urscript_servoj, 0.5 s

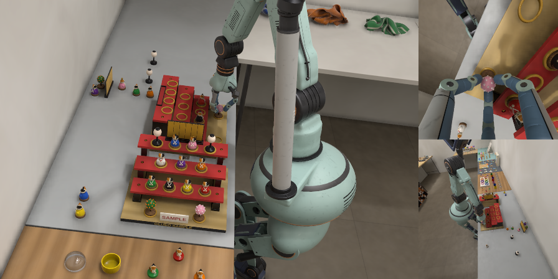R joints 16 8 141 8 20 -52, 262 -85 797, 0 -1 -100, 87 49 0, 24, tips 0 -21 146, 17 10 147, -17 10 146. Torso joints 171. Base. Camera -382 1190 1808, 36 -69 -63, -83 -54 11
servoj([0.2812, 0.1431, 2.4601, 0.1348, 0.3577, -0.9158])
rq_move(212)
set_thumb([0.000, -0.021, 0.146])
set_index([0.017, 0.010, 0.147])
set_middle([-0.017, 0.010, 0.146])
set_torso([0.171])
set_base([0.000, 0.000, 0.0000])

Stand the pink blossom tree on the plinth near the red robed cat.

servoj([0.2814, 0.1429, 2.4601, 0.1359, 0.3580, -0.9169])
rq_move(186)
set_thumb([0.000, -0.027, 0.147])
set_index([0.023, 0.014, 0.147])
set_middle([-0.023, 0.014, 0.147])
